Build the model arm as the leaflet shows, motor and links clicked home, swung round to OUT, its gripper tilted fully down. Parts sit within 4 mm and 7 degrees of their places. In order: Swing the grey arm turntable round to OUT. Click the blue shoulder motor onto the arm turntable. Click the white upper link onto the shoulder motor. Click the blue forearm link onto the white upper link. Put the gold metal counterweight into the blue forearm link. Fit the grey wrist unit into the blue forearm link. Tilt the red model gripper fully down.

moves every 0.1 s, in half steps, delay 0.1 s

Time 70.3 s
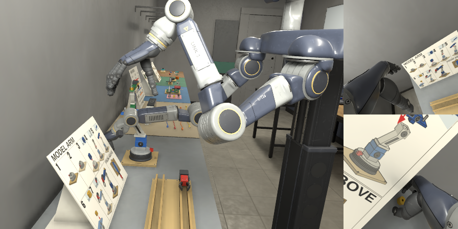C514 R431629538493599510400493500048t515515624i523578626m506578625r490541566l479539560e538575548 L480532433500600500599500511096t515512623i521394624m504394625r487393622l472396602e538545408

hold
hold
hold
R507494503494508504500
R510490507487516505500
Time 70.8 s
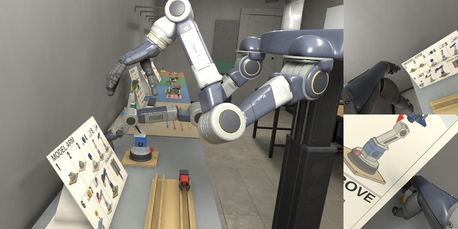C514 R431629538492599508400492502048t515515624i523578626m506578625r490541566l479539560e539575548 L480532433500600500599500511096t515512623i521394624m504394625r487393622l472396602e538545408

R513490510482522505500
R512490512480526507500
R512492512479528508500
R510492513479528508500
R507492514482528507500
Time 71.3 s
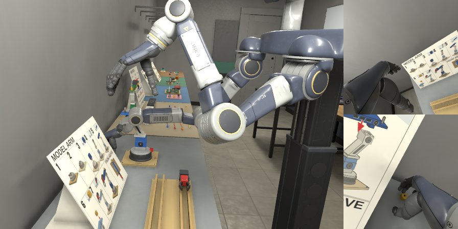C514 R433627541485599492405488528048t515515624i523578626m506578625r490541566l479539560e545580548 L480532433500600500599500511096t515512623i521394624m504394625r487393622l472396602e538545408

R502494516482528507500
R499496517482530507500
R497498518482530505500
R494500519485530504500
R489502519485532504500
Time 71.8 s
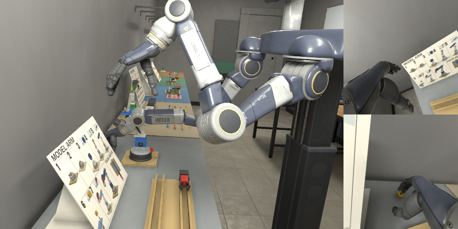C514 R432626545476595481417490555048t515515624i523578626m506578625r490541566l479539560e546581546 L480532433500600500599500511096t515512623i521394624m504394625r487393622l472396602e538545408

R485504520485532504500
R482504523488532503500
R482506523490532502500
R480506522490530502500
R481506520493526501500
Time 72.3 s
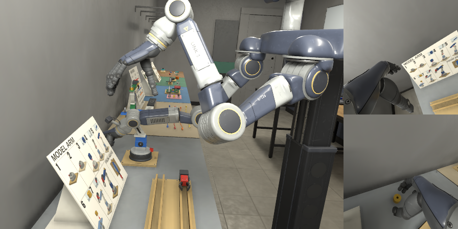C514 R426628551467592478437496578048t515515624i523578626m506578625r490541566l479539560e539575544 L480532433500600500599500511096t515512623i521394624m504394625r487393622l472396602e538545408

R485504515496520500500
R494500508497510501500
R500498504
R504498502
R503498499500500500500
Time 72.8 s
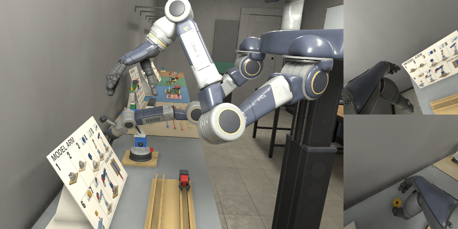C514 R423629553465591479445498583048t515515624i523578626m506578625r490541566l479539560e535572544 L480532433500600500599500511096t515512623i521394624m504394625r487393622l472396602e538545408

R503498499
R502500501
R504510502
R504522500
R504530500
R504534502
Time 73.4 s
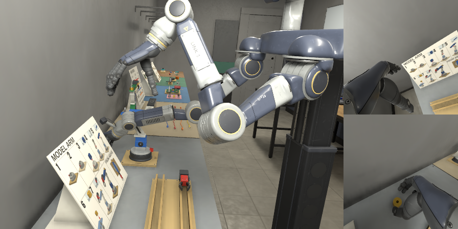C514 R424633553465591479445498583048t515515624i523578626m506578625r490541566l479539560e534571544 L480532433500600500599500511096t515512623i521394624m504394625r487393622l472396602e538545408

R504528502
R504518500498500499500
R504506500
hold
hold
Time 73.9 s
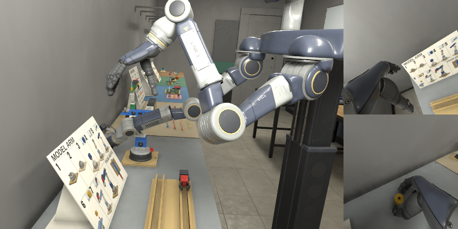C514 R423638553465591478445499583048t515515624i523578626m506578625r490541566l479539560e532568545 L480532433500600500599500511096t515512623i521394624m504394625r487393622l472396602e538545408

R504500502t500505500i500495500m500495500
hold
Rt500505500i500495500m500495500
Rt500505500i500494500m500495500
Ri500494500m500494500
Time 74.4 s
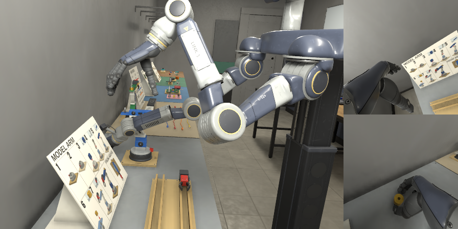C514 R423638553465591479445499583039t515520625i523572626m506575626r490541566l479539560e532568545 L480532433500600500599500511096t515512623i521394624m504394625r487393622l472396602e538545408

Rt500504500i500494500
Rt500504500i500494500m500494500
Rt500502500i500494500m500494500
Rt500499500i500494500m500494500
Ri500499499m499493499
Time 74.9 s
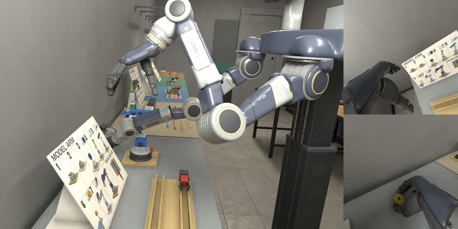C514 R423638553465591479445498583028t515524625i524564626m507570626r490541566l479539560e532568545 L480532433500600500599500511096t515512623i521394624m504394625r487393622l472396602e538545408

Rm499493499
Rm499493499
hold
R507500499t500502500m500499500
Rt500511498i500497499m500496498r500500499l500500499
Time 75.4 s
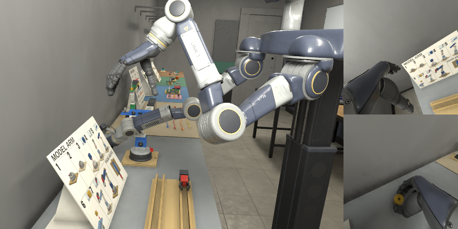C514 R423638553465591479445499583027t515522625i524564625m506564626r490541566l479539560e532568545 L480532433500600500599500511096t515512623i521394624m504394625r487393622l472396602e538545408

Rt501519496i499493498m500493497r500500497l501500497
Rt502523493i499490497m499489495
Rt502521494i498490497r500500497l501501497
R504496500t502521494i498489497m499488496r500500497l501500497
R504488500l500500498
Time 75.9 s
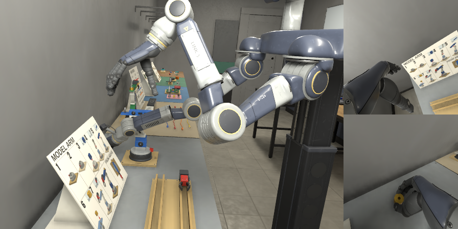C514 R423638553465591478445499583022t515526624i524564625m506564625r490540563l479539557e532568545 L480532433500600500599500511096t515512623i521394624m504394625r487393622l472396602e538545408

R504474500t501517495i499490497m500490496r500500497l500500498
R502458501t500514496i499492498m500492497l500500498
R502452501r499501497l500501498
R503454499t500516496l500501498
R503466499t500519495i498491497m500491496r500501498
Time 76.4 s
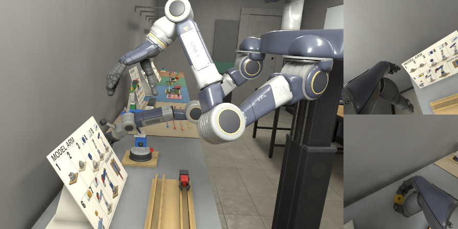C514 R424630553466591478445499583023t516525624i524563625m506563625r490541558l479540553e535572544 L480532433500600500599500511096t515512623i521394624m504394625r487393622l472396602e538545408

R502482501t501521494i498490497r500501498l500501499
Rt501522494m500490496
Rr500501499l500501499
Rr500501499
R503484497500502500500 L502494501
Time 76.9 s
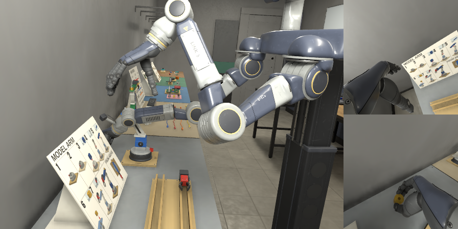C514 R424627553466591478445499583022t515526624i523563625m506563625r490542556l478541551e535572544 L480532433500600500599500511096t515512623i521394624m504394625r487393622l472396602e538545408

R503458493500506500500 L502486501500500504500e499488493
R503430488500510500500 L500476500499500506500e501478483
R504408486501514498500 L498468499499500508500e500468480
R503398484503516499500 L497464501499500508500e501464477
R503396484500516500500 L497462501501500509500e504464476
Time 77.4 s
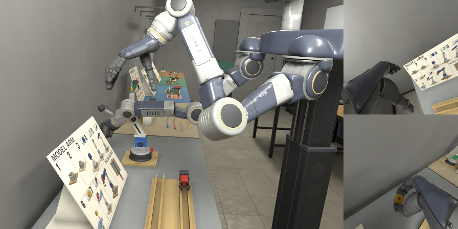C514 R424611550464592482452499588022t515526624i523563625m506563625r490543556l478542551e534571540 L479526433495600499599505511096t515512623i521394624m504394625r487393622l472396602e538538403

R504394486500518500500 L497460501501500509500e507464475
R508394492501518498500 L497462501499500508500e506462476
R516398498501518498500 L497460501498500510500e508464477
R528402510501522498500 L496460500500500511500e509464478
R542410524501524498500 L497460501501500509500e508458482
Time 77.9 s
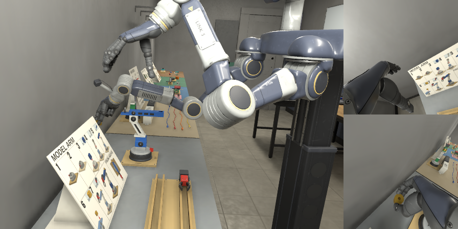C514 R426584549462592489468499595022t515526624i523563625m506563625r490543556l478542551e529563536 L477516433487599498599513511096t515512623i521394624m504394625r487393622l472396602e540527397

R556424537501522498500 L497462501501500509500e506466487
R566440550499522497500 L497466501499500508500e502478494
R572456559499524497500 L499472502499500508500
R570478560501522498500 L501482503
R562500553501518498500
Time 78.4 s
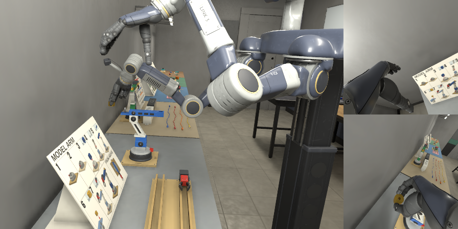C514 R442567561462592496489499599022t515526624i523563625m506563625r490543556l478542551e530565538 L475507433480598498597520511096t515512623i521394624m504394625r487393622l472396602e541521395

R551512539501512498500
R535518526501506498500t500521494i499489496
R520514515501504498500
R508506506
hold
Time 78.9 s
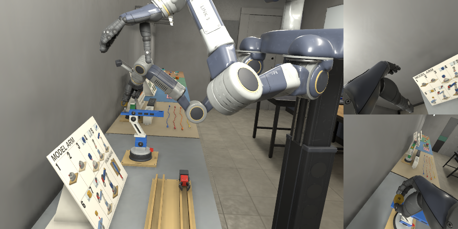C514 R451570569463593500497499600022t515525624i524562625m506563625r490543556l478542551e534570540 L475507433480598498597520511096t515512623i521394624m504394625r487393622l472396602e541521395

hold
hold
hold
R504498502
L506496502
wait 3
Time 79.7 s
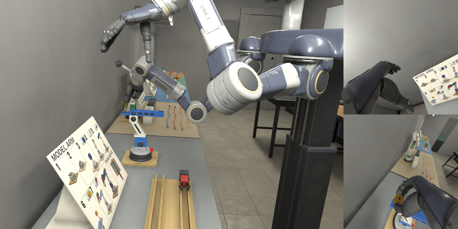C514 R451570569463593500497499600022t514525624i524562625m506563625r490543556l478542551e534570540 L475507433480598498597521511096t515512623i521394624m504394625r487393622l472396602e541521395

R502502501499500497500
R502508501499500493500
R501508503
R501504503
R502504501
R504508500
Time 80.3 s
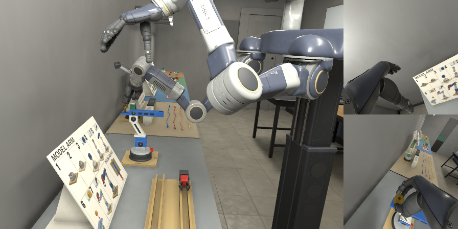C514 R451572569466594500497499600022t514525624i524562625m506563625r490543556l478542551e534570540 L475507433480598498597520511096t515512623i521394624m504394625r487393622l472396602e541521395

R504510500t502521494
R502508501
hold
hold
hold
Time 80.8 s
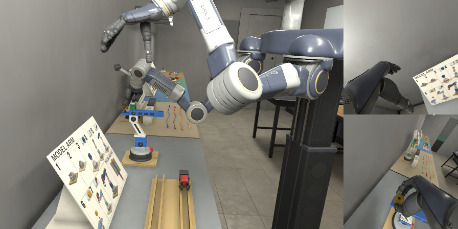C514 R451574569466594500497499600022t515525624i524562625m506563625r490543556l478542551e535571540 L475507433480598498597521511096t515512623i521394624m504394625r487393622l472396602e541521395

R502504501
R502508501
R504510500
R502510501
R502510501
R504510502
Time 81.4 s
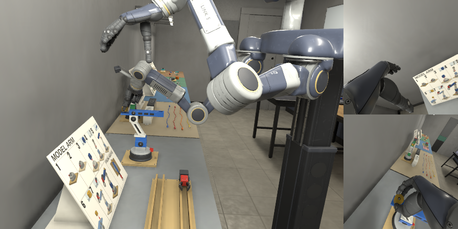C514 R451577569466594500497499600022t515525624i524562625m506563625r490543556l478542551e536572540 L475507433480598498597520511096t515512623i521394624m504394625r487393622l472396602e541521395

R502508501
R502506501
hold
hold
Rt502516496i498492498m500492497
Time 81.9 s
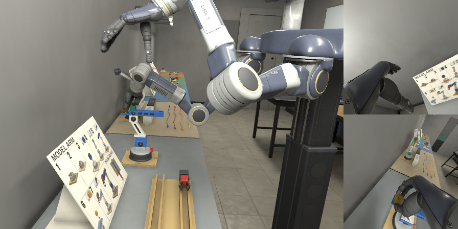C514 R451579569466594500497499600022t515525624i524562625m506563625r490543556l478542551e537573540 L475507433480598498597521511096t515512623i521394624m504394625r487393622l472396602e541521395

Rt501506499i499497499m500497499
Rt500499500i500501500m500501500
Rt500498500i500502500m500502500
Rt500497500i500503500m500503500
Rt500496500i500504500m500504500
Rt500490500i500513500m500514500r500500503l500499504
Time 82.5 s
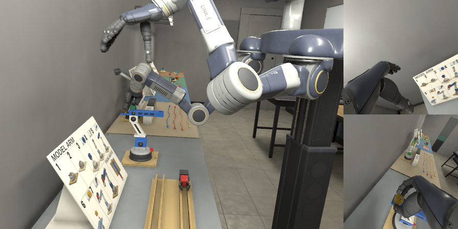C514 R451579569466594500497499600030t515521625i524566625m506566625r490543556l478542551e537573540 L475507433480598498597520511096t515512623i521394624m504394625r487393622l472396602e541521395

Rt500489500i500516500m500516500r500499503l500499503
Rt500492500r500498507l501498506
Rr500499504l500500503
Rl500500503
Rr500500502l500500502
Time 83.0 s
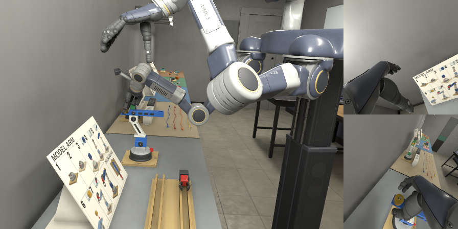C514 R451579569466594500497499600056t515511625i524581625m506582626r490541562l478540557e537573540 L475507433480598498597521511096t515512623i521394624m504394625r487393622l472396602e541521395

R504496500
R518482495500494500500r500500502
R532464487503490499500r500500502l500500501
R548450479503484497500 L504498500
R562444472504478495500t500501500
R575450463504474495500r500499501l501499501
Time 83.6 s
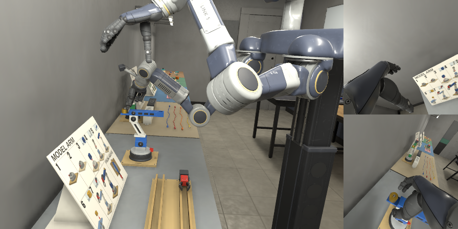C514 R459570566467594498488498599056t515511625i524582625m506582626r490541565l478540559e539575540 L475507433480598498597520511096t515512623i521394624m504394625r487393622l472396602e541521395

R583468453505470493500
R586492448506466492500
R584514447506464492500
R585528445505464493500
R583536444505466493500
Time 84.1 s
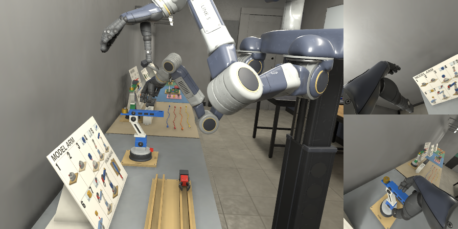C514 R481567552473596494459494591055t515511625i524582625m506582626r490540566l479539560e553584539 L475507433480598498597520511096t515512623i521394624m504394625r487393622l472396602e541521395

R580538445506466492500
R579540447506466492500
R575540447506466492500
R568540449505464493500
R557540453505464493500
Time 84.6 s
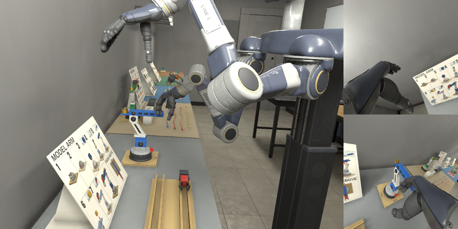C514 R503578538481598493431492572055t515511625i524582625m506582626r490540566l479539560e576592543 L475507433480598498597520511096t515512623i521394624m504394625r487393622l472396602e541521395

R547540457506464492500
R534540460506466492500
R527540464505466493500
R523540466505464493500
R521540467505464493500
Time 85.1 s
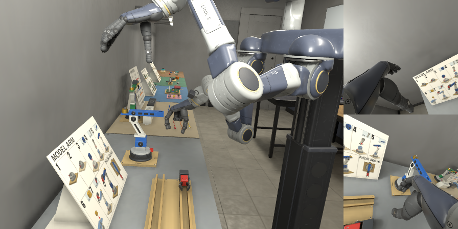C514 R514589526490599494411494545055t515511625i524582625m506582626r490540566l479539560e592593549 L475507433480598498597520511096t515512623i521394624m504394625r487393622l472396602e541521395

R521542467505466493500
R521548467505466493500
R523562466504466495500
R525578467504468495500
R524582474504474495500
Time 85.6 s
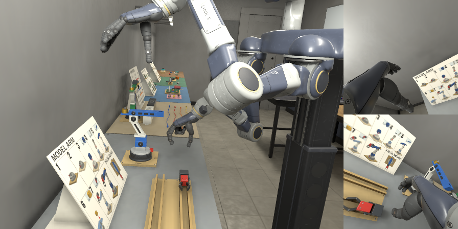C514 R519604517498600498401498514055t515511625i524582625m506582626r490540566l479539560e605591555 L475507433480598498597520511096t515512623i521394624m504394625r487393622l472396602e541521395

R521578481503482497500
R516562487503488499500
R512546492500494500500
R508524497
hold
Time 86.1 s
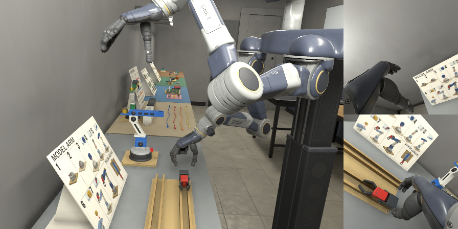C514 R524621513500600500400500500055t515511625i524582625m506582626r490540566l479539560e612589559 L475507433480598498597520511096t515512623i521394624m504394625r487393622l472396602e541521395

hold
hold
hold
R499510502
R499524502500498500500
R499534502
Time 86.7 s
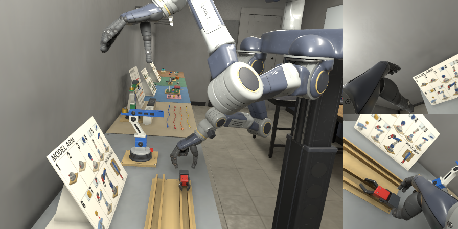C514 R524623513500600500400500500055t515511625i524582625m506582626r490540566l479539560e613588559 L475507433480598498597521511096t515512623i521394624m504394625r487393622l472396602e541521395

R500538500
R502530501
R502518501
R502508501
R502502501
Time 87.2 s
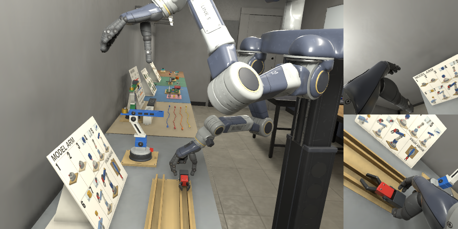C514 R523631513500600500400500500055t515511625i524582625m506582626r490540566l479539560e614588559 L475507433480598498597521511096t515512623i521394624m504394625r487393622l472396602e541521395

hold
hold
Rt500504500i499495501m500495500
hold
Rt500505500i500495500m500495500
Rt500504500i500494500m501495500
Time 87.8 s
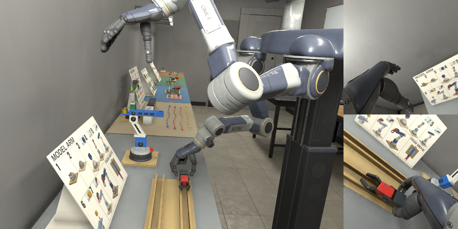C514 R523631513500600500400500500047t515515625i524577626m506577626r490540566l479539560e614588559 L475507433480598498597521511096t515512623i521394624m504394625r487393622l472396602e541521395

Rt500504500i500494500m501495500
Rt500504500i500494500m500495500
Rt500505500i500493500m500494500
Rt500505500i500493500m500494500
Rt500500499i500499500m500494500
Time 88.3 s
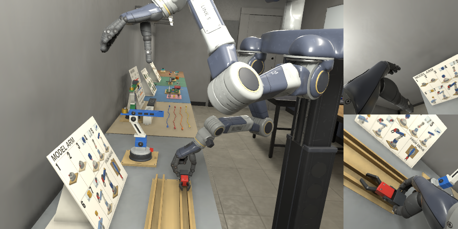C514 R523631513500600500400500500035t515519625i524569626m507570626r490540566l479539560e614588559 L475507433480598498597521511096t515512623i521394624m504394625r487393622l472396602e541521395

Rt500506499i499496499m500498499
Rt501516497i499493498m500496498r500501498l500501498
Rt502524495i499489497m499493497r500500497l501500497
R502496501t502524494i499488496m499491496l501500497
R502488501t502524494i498487496m499489496r500500497l501500497
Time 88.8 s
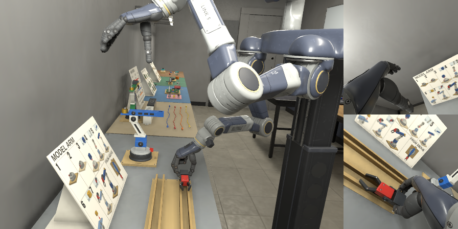C514 R523631513500600500400500500033t515521624i524568626m506569625r490540564l479539558e614588559 L475507433480598498597521511096t515512623i521394624m504394625r487393622l472396602e541521395

R502474501r500500497
R502462501l500500498
R502458501r500500497l500500498
R502458501
R502468501r499500497l500501498
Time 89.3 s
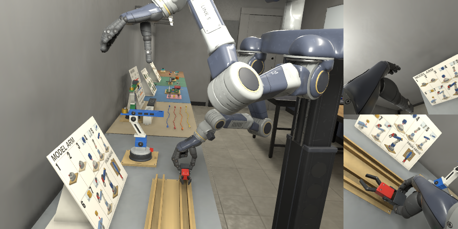C514 R523621513500600500400500500033t515521625i523568626m506568625r491540559l479539554e612589559 L475507433480598498597521511096t515512623i521394624m504394625r487393622l472396602e541521395

R502484501
hold
Rr500501499l500501499
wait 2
R495474511500492500500i499487497r500501499l500501499
R490448524500482500500
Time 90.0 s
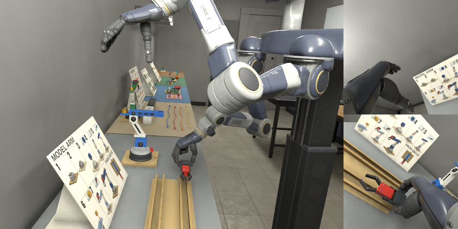C514 R523617514500600500400500497033t515521625i523568626m506568625r490541557l478541552e611589558 L475507433480598498597521511096t515512623i521394624m504394625r487393622l472396602e541521395

R486426533500474500500
R483412540500468500500r500502499
R479406543498466499500
R479408543498466499500
R479414543500464500500
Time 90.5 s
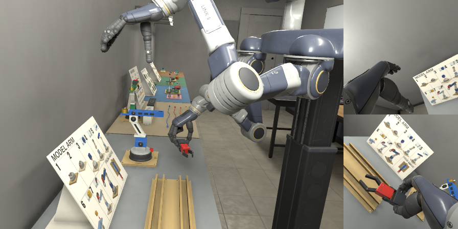C514 R517595524500600499405500469032t515521625i524568626m506568625r490543556l478542551e598593549 L475507433480598498597521511096t515512623i521394624m504394625r487393622l472396602e541521395

R479424543500464500500
R480438541501466498500
R481450540501468498500e392490504
R484462532500474500500e422488539
R491478527500482500500e458490562
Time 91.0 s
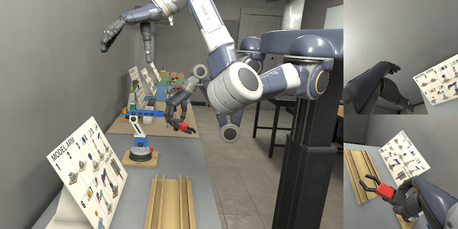C514 R511579534500600500419500442032t515521625i524568626m506568625r490543556l478542551e571592548 L475507433480598498597521511096t515512623i521394624m504394625r487393622l472396602e541521395

R496488520499486497500e478490560
R495490517498488499500e484490552
R493490517500488500500e485488546
R491486522500484500500e479484554
R484478532498474499500e471472572
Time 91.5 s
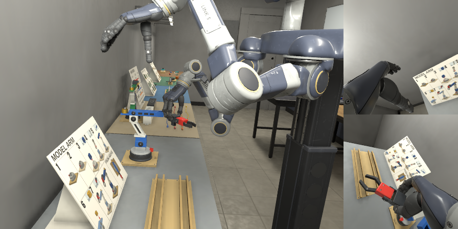C514 R509576539501600500428501431032t515521625i524568626m506568625r490543556l478542551e565588563 L475507433480598498597521511096t515512623i521394624m504394625r487393622l472396602e541521395

R480474541498466499500e468462580
R480472546500464500500e469458576
R480472546500464500500e472454571
R481472544498466499500e475450568
R480472541498466499500e477448564
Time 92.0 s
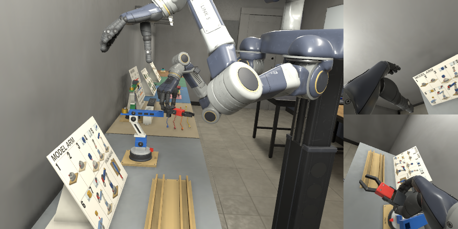C514 R503569551502600500454501411032t515521625i524568626m506568625r490543556l478542551e557577583 L475507433480598498597521511096t515512623i521394624m504394625r487393622l472396602e541521395

R479472543500464500500e477444560
R479474543500464500500e481440555
R479482543498466499500e485440550
R483490540498468499500e489446541
R485502535500472500500e492458529
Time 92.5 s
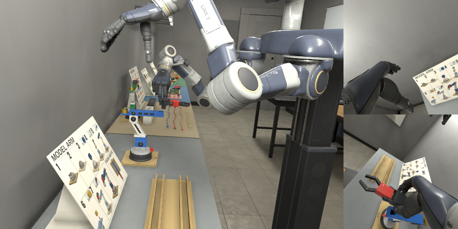C514 R497563563503600500485500401032t515521625i524568626m506568625r490543556l478542551e553561597 L475507433480598498597521511096t515512623i521394624m504394625r487393622l472396602e541521395

R488510528500478500500e494470519
R492516518500484500500e498482514
R497512512499490502500e501488509
R500506504
R503500499502498501500
